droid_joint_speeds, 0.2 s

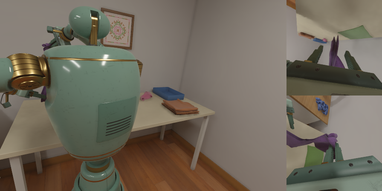R joints 103 5 -59 119 99 -137 35, 426 64 516, 81 34 -47, 44 18 88, 7. L joints 53 77 -65 130 122 -34 141, 384 156 244, 25 -84 -47, 96 27 2, 70. Torso joints 360. Base. Camera -566 320 564, 64 -70 -31, -71 -70 11

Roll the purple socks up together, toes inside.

[-0.01, 0.00, 0.00, 0.00, 0.00, 0.00, -0.01, 0.96, 0.01, -0.12, -0.07, -0.03, -0.22, 0.05, 0.14, 0.36, 0.000, 0.000, 0.000, 0.00]
